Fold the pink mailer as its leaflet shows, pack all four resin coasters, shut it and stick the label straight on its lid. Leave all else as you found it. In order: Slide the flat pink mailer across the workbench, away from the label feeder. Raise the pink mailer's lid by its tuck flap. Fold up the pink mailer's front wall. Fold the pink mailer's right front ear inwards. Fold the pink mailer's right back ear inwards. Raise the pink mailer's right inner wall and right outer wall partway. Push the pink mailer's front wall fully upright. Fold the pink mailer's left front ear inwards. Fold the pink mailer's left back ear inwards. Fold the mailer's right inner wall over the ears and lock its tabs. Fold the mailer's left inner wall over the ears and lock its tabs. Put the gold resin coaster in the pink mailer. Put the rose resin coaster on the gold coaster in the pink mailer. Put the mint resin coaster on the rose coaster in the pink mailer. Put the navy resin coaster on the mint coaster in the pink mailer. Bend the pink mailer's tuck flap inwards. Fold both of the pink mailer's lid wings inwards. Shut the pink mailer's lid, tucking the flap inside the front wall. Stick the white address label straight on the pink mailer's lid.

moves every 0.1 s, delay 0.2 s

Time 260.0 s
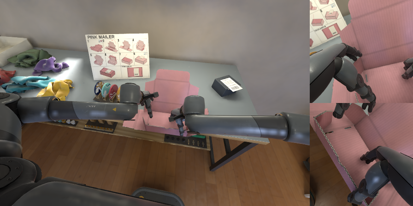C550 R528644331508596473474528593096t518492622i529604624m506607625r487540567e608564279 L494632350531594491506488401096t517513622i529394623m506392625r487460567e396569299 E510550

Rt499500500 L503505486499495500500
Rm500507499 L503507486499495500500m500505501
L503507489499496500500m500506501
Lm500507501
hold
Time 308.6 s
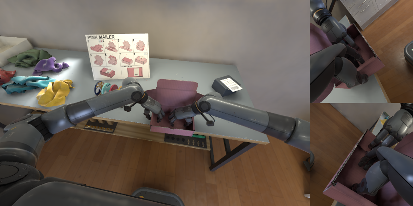C550 R531648336497600501401497513050t517513623i527580624m506580624r484580621e612573271 L497642341495600501401495513031t517469624i526421625m506421625r487460567e404589295 E510550

Lt500497500
Lt500497500
Li500501500
Rt499502501 Lt500501500
Lt501496498i500505499m500505499r500500498
hold
Lr500500497
Lt500496499
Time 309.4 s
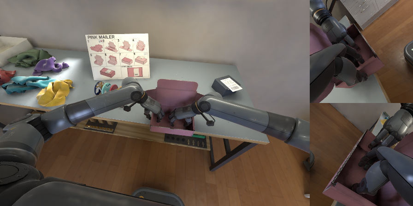C550 R531648336497600501401497513050t517513624i527580624m506580624r484580621e612573271 L496642341495600501401495513028t517465623i526421625m506420625r487460567e404589295 E510550

Lt500495499r500500498
Lt501494498i500504500m500504499
Lt501493498
Rt498502499 Lt501492498i500505500m500505499r500500499
L500502502t501491497
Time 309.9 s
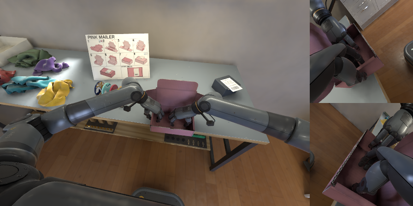C550 R531648336497600501401497513050t517513624i527580624m506580624r484580621e612573271 L496642341495600501401495513023t517463623i526423625m506423624r487460563e404589295 E510550

L500502503t501490497i500506499m500505499r500499499
Rt498503500 Lt501489496i500506499m500505499r500499499
Lt501489496i500506499m500505499
Lt501488496i500506499m500505499r500500499
Lt501487495m500505498
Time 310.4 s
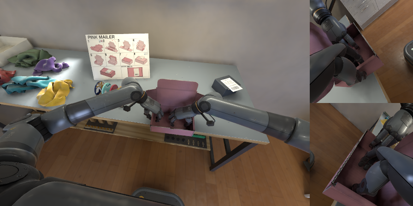C550 R531648336497600501401497513050t517513623i527580624m506580624r484580621e612573271 L496642341495600501401495514018t517460622i526426624m506426624r487459562e404589295 E510550

Lt501486495i500506499m500505498r500500499
Lt501486495i500507499m500506499r500500499
Lt502485494m500506499
Lt502483494i500508499m500507499r500500499
Lt502482493m500507498
Lt502481492i499509498m500508498r500499499
Rt498504501 Lt502480491
Lt502479490i499510497m500509497r500499499
Lt503478490r500500499
hold
Lt503476489i499511498m500510497r500500499
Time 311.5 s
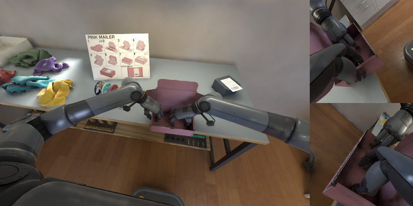C550 R531648336497600501401497513050t517513624i527580624m506580624r484580621e612573271 L496642341495600501401495513014t517459622i526428624m506428624r487458559e404589295 E510550

hold
Lt503475487i499512497m500511496
Rt499504499 Lt504474487m500512496r500500499
Lt504473486i499513497
hold
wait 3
